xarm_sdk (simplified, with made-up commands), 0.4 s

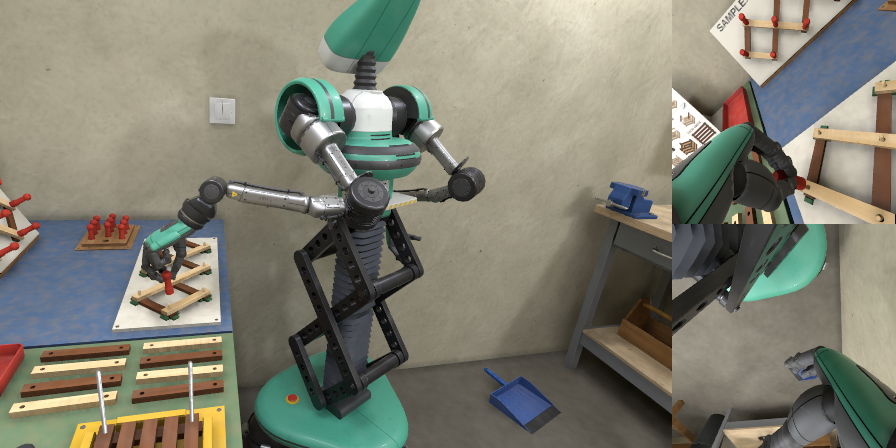R -56 -262 -18, -94 -18 -28, 29 -4 -95, 96, tips 15 -12 123, 21 106 124, 4 106 125, -13 107 122, -28 104 102. L 20 589 106, -4 0 -100, -50 -86 2, 1, tips 16 -37 124, 22 -48 123, 6 -58 125, -10 -43 56, -22 -42 51. Base. Camera -808 951 557, 64 -69 -34, -71 -70 9
right.set_servo_cartesian([-55.9, -261.7, -18.1, -106.5, 5.2, 99.1])
right.set_gripper_position(850)
right.move_thumb(15.0, -12.0, 123.1)
right.move_index(21.1, 105.7, 124.2)
right.move_middle(4.0, 106.4, 125.3)
right.move_ring(-12.5, 106.7, 121.6)
right.move_little(-28.1, 104.4, 102.2)
left.set_servo_cartesian([19.7, 589.1, 105.9, 178.7, 2.0, -30.3])
left.set_gripper_position(6)
left.move_thumb(15.8, -37.2, 123.6)
left.move_index(22.2, -47.6, 123.5)
left.move_middle(5.9, -58.1, 125.0)
left.move_ring(-10.2, -43.1, 55.8)
left.move_little(-21.9, -41.6, 50.6)
base.move(0.0, 0.0, 0.0)

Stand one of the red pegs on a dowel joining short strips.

right.set_servo_cartesian([-55.3, -261.3, -17.9, -106.5, 5.2, 99.1])
right.move_thumb(14.9, -12.0, 123.1)
right.move_index(21.1, 105.6, 124.3)
right.move_middle(3.9, 106.3, 125.3)
right.move_ring(-12.6, 106.7, 121.6)
left.set_servo_cartesian([12.1, 590.3, 98.4, 178.3, 2.3, -29.9])
left.set_gripper_position(0)
left.move_thumb(14.1, -48.4, 119.6)
left.move_index(21.6, -45.0, 122.4)
left.move_middle(5.5, -48.2, 120.2)
left.move_ring(-10.7, -43.0, 55.5)
left.move_little(-21.5, -41.5, 50.6)
base.move(0.1, -0.1, 0.0)
